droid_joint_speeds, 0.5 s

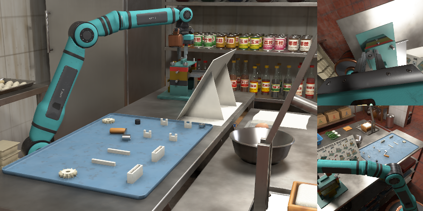R joints -54 19 66 0 94 142, 524 638 192, 0 0 -100, 100 4 0, 24. Base. Camera 1422 -1436 495, -43 87 -25, 89 45 0

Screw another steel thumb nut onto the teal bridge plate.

[0.00, 0.00, 0.00, 0.00, 0.00, 0.44, 0.69, 0.000, 0.000, 0.000]
